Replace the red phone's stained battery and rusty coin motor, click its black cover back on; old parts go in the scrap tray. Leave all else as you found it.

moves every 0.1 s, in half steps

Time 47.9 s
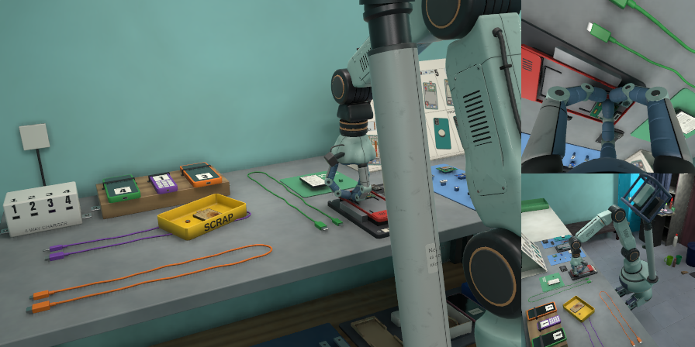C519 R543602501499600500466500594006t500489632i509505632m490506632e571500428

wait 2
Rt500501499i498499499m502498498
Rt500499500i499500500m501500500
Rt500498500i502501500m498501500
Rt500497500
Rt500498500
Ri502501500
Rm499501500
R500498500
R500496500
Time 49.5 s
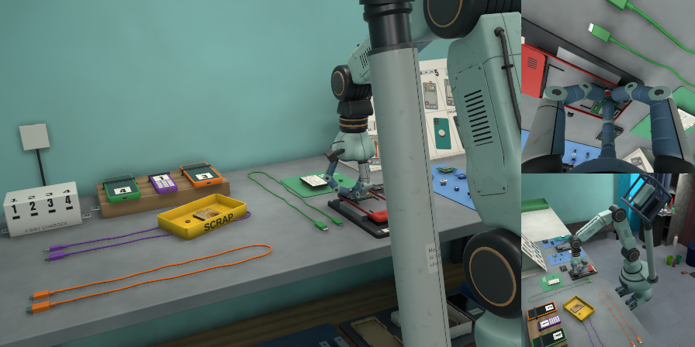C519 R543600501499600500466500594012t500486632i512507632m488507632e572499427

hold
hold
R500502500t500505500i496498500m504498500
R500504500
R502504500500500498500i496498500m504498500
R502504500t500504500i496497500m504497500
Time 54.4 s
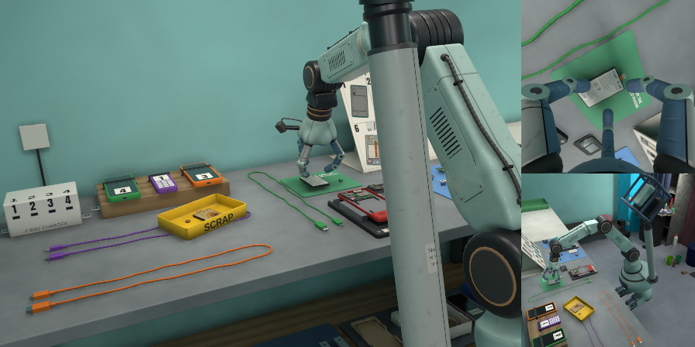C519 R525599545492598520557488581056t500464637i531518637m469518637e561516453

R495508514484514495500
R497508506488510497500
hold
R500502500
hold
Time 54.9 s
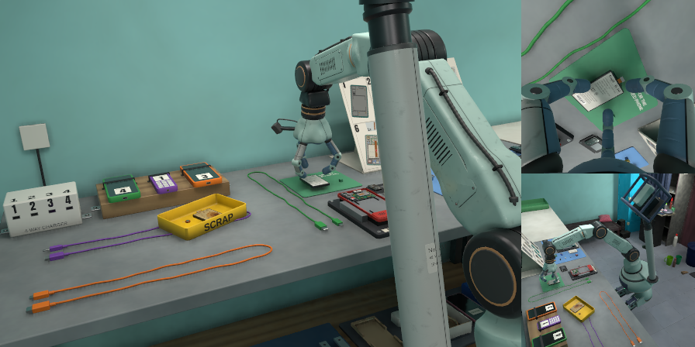C519 R525600547496599511563494577056t500464637i531518637m469518637e559523460

hold
R498512502
R498522502
R500522502
R500518500
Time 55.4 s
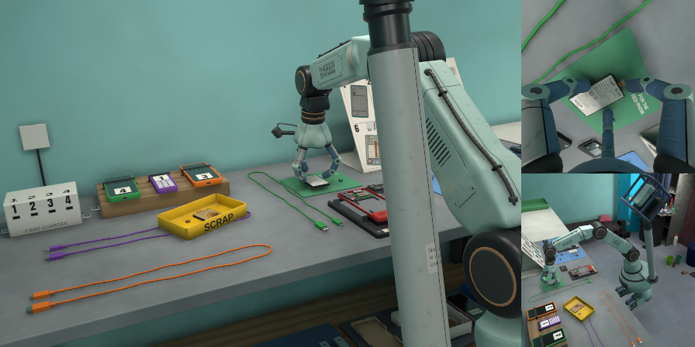C519 R525604547496599511563494577056t500464637i531518637m469518637e558524460

hold
hold
hold
Rt500512495i490494495m510495495
hold
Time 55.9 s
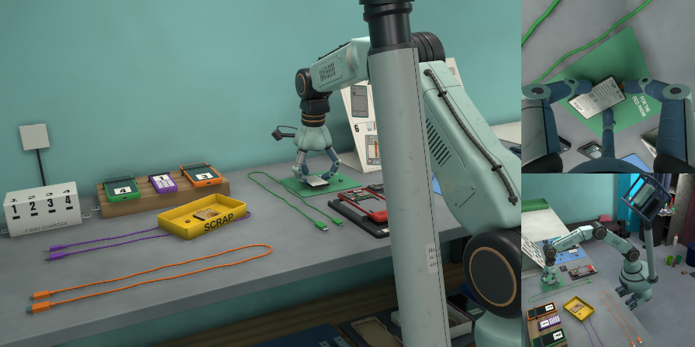C519 R524605547496599512563494577048t500468636i526515635m472518636e558524460

Rt500503499m498501500
Rt500497501i504502501m499497500
Rt500499500i503502501m503494498
Rt500501500i502501501m505495498
R500500500t500503499
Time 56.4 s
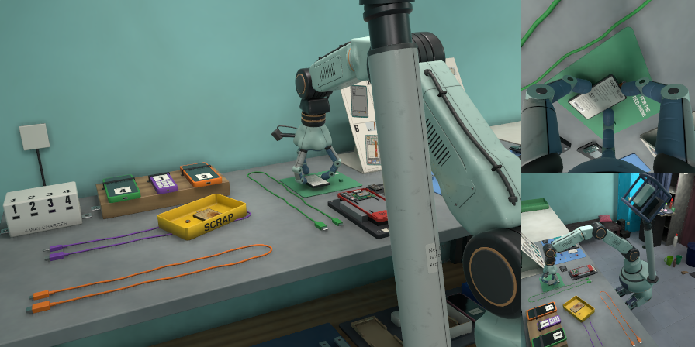C519 R524605547496599511563494577048t500466636i525515634m472518636e558524460

R500496500t500507495i496497496m507495494
R500492500t500508494i495497495m507494494
R500488500i495497496m507493494
R500484500m507491495
R500482500
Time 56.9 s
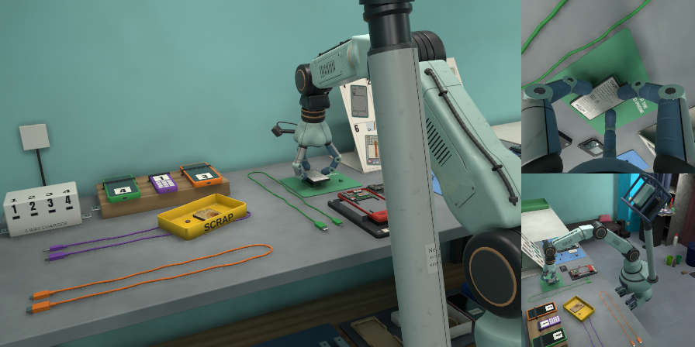C519 R524602547496599512563494577043t500467634i519511629m473520634e559524460

R500486498
R500492500m506490496
R500496500
hold
Rm505489495
R500496500504500502500
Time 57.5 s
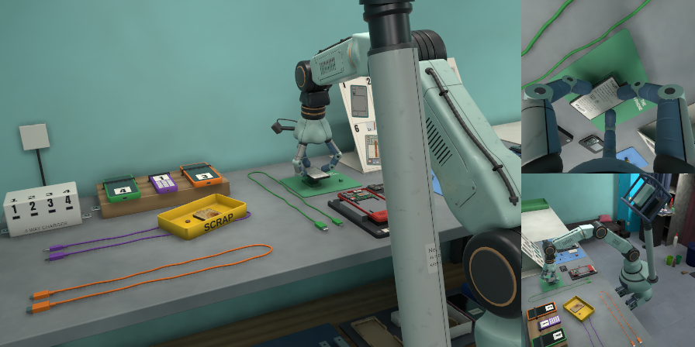C519 R524601547496599512563494577043t500466634i519511629m473520634e559523460

R502488498508500503500
R505480490514500505500
R510476481523500508500
R515472469529500512500
R523470458531502514500
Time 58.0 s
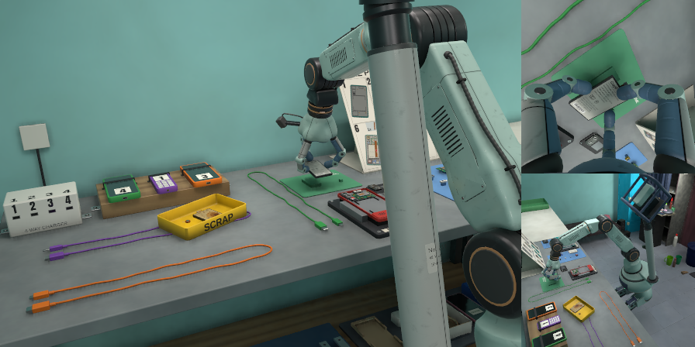C519 R526595544489595528564485576044t500466634i519511629m472519634e564511448

R529472441533502513500
R538474427533502513500
R545480414529502510500
R550488406519504507500
R550498402504504502500
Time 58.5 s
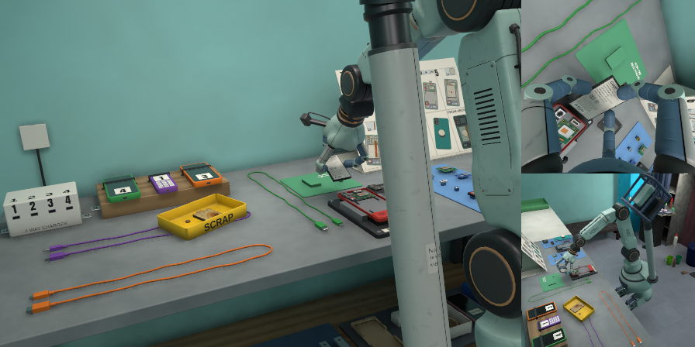C519 R537588524481582553568472568044t500466634i519511629m472519634e575496418

R550506404490504495500
R545514414477502490500
R540520426467502487500
R531522441463502487500
R524524454461502487500
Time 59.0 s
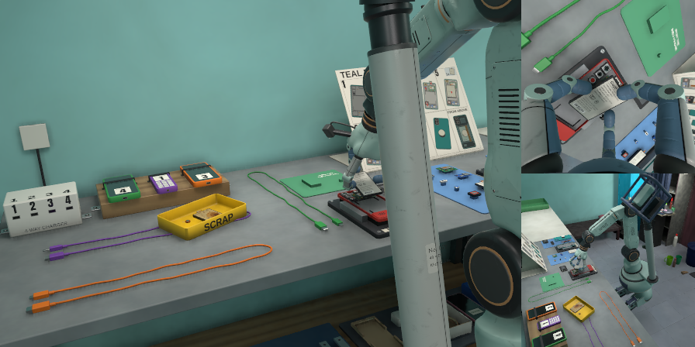C519 R548592502488592537568480571044t500466634i519511629m472519634e579494405

R517526468463502487500
R512526479465502487500m506489496
R507522487471502490500
R503518494479500494500
R502512498488500495500
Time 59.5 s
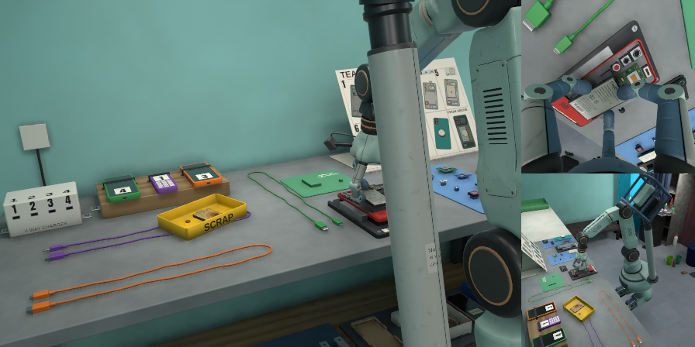C519 R552598495498599510567494574044t500466634i519511629m471518634e576495415

R500506500
hold
hold
R498502500500496500500
R498506502502492500500
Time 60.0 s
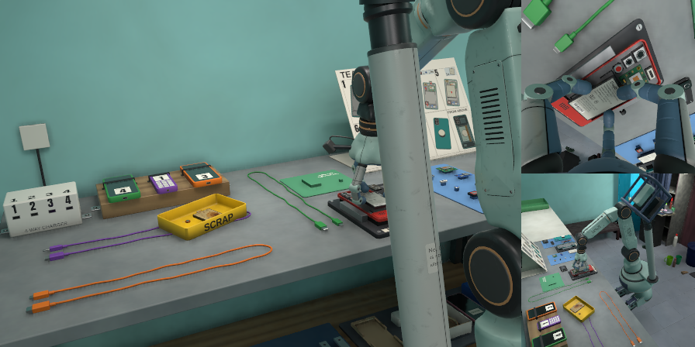C519 R552600495499600508566495575044t500466634i519511629m471518634e576496416

R498506502502492500500
R498504500500494500500
R500506500500496500500
R500508500
hold
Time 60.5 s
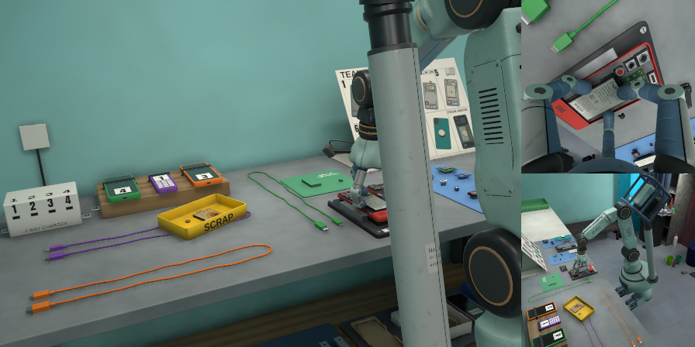C519 R552601496499600509563494578044t500466634i519511629m471518634e575496417

hold
R500500500
hold
Rt500506498m506493497
R500502500t500502499m502497499
Rt500499501i501501500m499501501
Rt500496504i503502500m497502504
R500500500t500495506i504502500m496502506
hold
